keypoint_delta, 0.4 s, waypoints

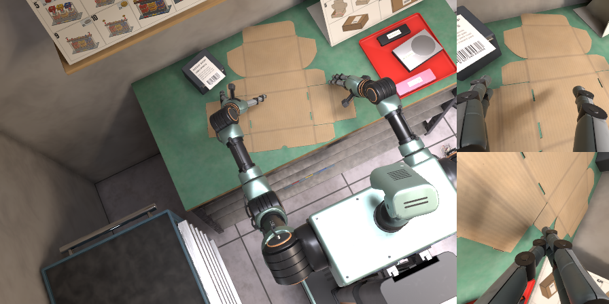R 175 1688 726, -45 77 45, -63 -64 44, 0, tips 0 20 144, 12 23 157, -12 23 157. L -165 1665 687, 17 76 63, 98 -12 -13, 126, tips 0 75 145, 12 -74 147, -12 -74 147. Base. Camera 2571, -12 95 28, 99 13 0

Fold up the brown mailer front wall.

R498551534500500500500500500t500516487i500491499m500491499 L498551536499500499499500499 B500500500
